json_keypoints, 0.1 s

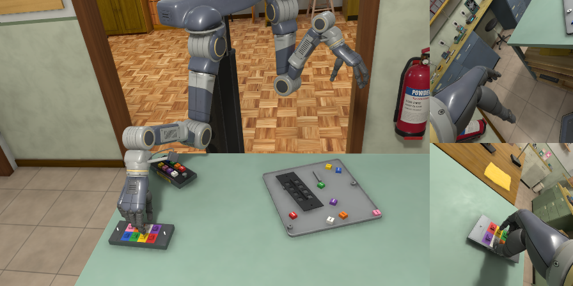R 242 -682 51, 0 0 -100, 51 -86 0, 20, tips 15 22 124, 15 72 126, 7 43 74, -10 40 66, -22 39 59. L 371 199 138, 0 0 -100, -100 0 0, 96, tips 15 12 123, 21 -106 124, 4 -106 125, -13 -107 122, -28 -104 102. Base. Camera 940 -1014 775, -62 56 -55, 72 68 -12
{"right": {"points": [241.2, -682.4, 171.0, 231.3, -665.0, 51.0, 251.9, -699.6, 51.0], "thumb": [15.1, 22.5, 124.1], "index": [15.4, 72.3, 126.5], "middle": [6.6, 43.3, 74.0], "ring": [-10.0, 40.1, 65.7], "little": [-21.6, 38.9, 59.1]}, "left": {"points": [371.2, 198.8, 258.1, 313.0, 199.3, 138.2, 429.0, 199.3, 138.0], "thumb": [15.1, 12.0, 123.1], "index": [21.1, -105.7, 124.2], "middle": [4.0, -106.2, 125.3], "ring": [-12.5, -106.9, 121.5], "little": [-28.1, -104.4, 102.2]}, "base": [0.0, 0.0, 0.000]}

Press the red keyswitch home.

{"right": {"points": [252.2, -674.9, 167.1, 242.4, -657.7, 47.1, 262.7, -691.8, 47.1], "thumb": [15.2, 23.2, 124.4], "index": [15.8, 72.1, 126.2], "middle": [6.5, 44.1, 74.4], "ring": [-10.0, 40.2, 65.4], "little": [-21.4, 38.9, 59.1]}, "left": {"points": [371.0, 199.7, 257.8, 312.8, 200.1, 137.9, 428.8, 200.1, 137.7]}, "base": [0.0, 0.1, 0.000]}
